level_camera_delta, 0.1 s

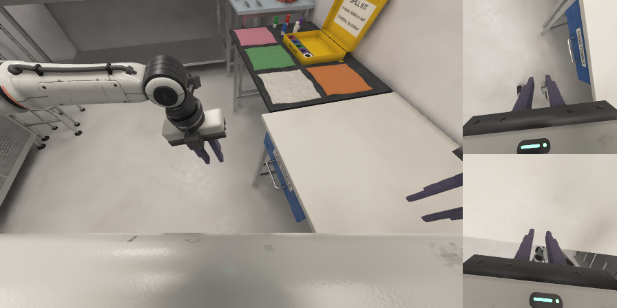R 396 346 93, 0 100 0, 22 0 -98, 30. L -51 415 252, 20 98 5, 98 -20 4, 30. Base. Head 0 57. Camera 1347, 0 84 54, 100 0 0

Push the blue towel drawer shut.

done
